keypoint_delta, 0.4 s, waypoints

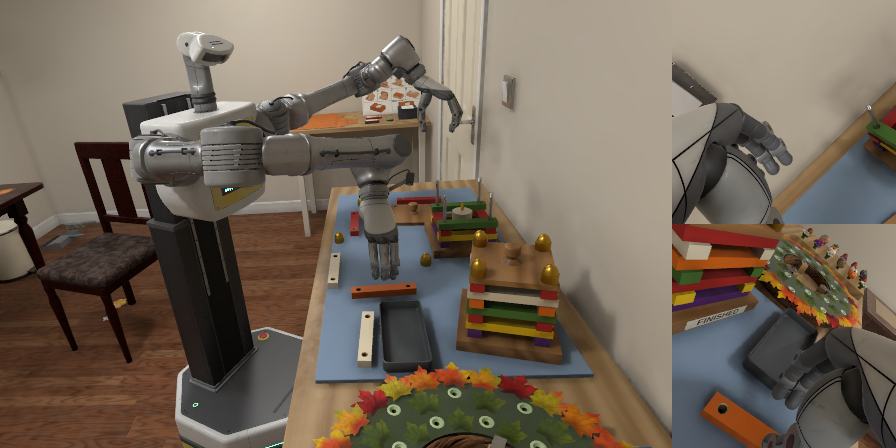R 71 481 805, -1 100 0, 3 0 -100, 32, tips 15 27 134, 25 75 135, 7 75 135, -11 76 132. L 271 290 1246, 0 100 0, -97 1 25, 60, tips 12 -13 134, 25 -89 136, 7 -89 136, -11 -89 132. Base. Camera 558, -3 42 91, 100 8 0

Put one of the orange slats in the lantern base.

R502514501503501500501501500t500500500m500500500r500500500 L491509598496499509502500496t500500500i500500500m500500500r500500500 B500500500
